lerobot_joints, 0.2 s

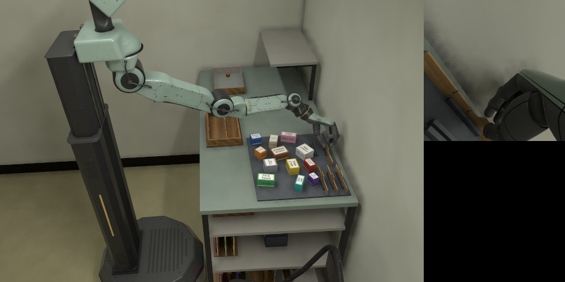R joints -12 54 32 -44 -50 24, 911 47 60, 15 -48 -87, 98 -2 17, 8, tips 20 42 149, 31 69 151, 8 69 150, -13 48 80. Torso joints 618. Base. Camera 359 -1313 1178, 1 79 -61, 100 -5 -5
{"j1.pos": -11.8, "j2.pos": 54.1, "j3.pos": 32.4, "j4.pos": -43.8, "j5.pos": -49.6, "j6.pos": 23.6, "grip.pos": 7, "thumb_x.pos": 19.7, "thumb_y.pos": 41.9, "thumb_z.pos": 148.8, "index_x.pos": 30.8, "index_y.pos": 69.5, "index_z.pos": 150.5, "middle_x.pos": 7.8, "middle_y.pos": 69.2, "middle_z.pos": 150.5, "ring_x.pos": -13.2, "ring_y.pos": 48.4, "ring_z.pos": 79.6, "t1.pos": 617.9, "forward.pos": 0.0, "left.pos": 0.0, "turn_left.pos": 0.0}

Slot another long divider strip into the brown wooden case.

{"j1.pos": -11.8, "j2.pos": 54.9, "j3.pos": 28.8, "j4.pos": -45.5, "j5.pos": -47.5, "j6.pos": 26.2, "grip.pos": 0, "thumb_x.pos": 19.7, "thumb_y.pos": 46.8, "thumb_z.pos": 148.8, "index_x.pos": 30.9, "index_y.pos": 62.6, "index_z.pos": 149.5, "middle_x.pos": 7.8, "middle_y.pos": 63.4, "middle_z.pos": 149.5, "ring_x.pos": -13.2, "ring_y.pos": 48.4, "ring_z.pos": 79.7, "t1.pos": 617.9, "forward.pos": 0.0, "left.pos": 0.0, "turn_left.pos": 0.0}
